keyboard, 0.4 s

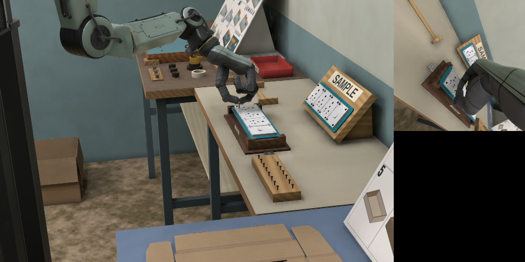R 92 560 1663, 6 90 -44, 99 0 14, 0, tips 22 47 129, 25 65 131, 8 53 85, -14 49 75. Base. Camera 619, -2 36 93, 100 4 0

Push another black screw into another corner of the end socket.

> d1 f1 s4
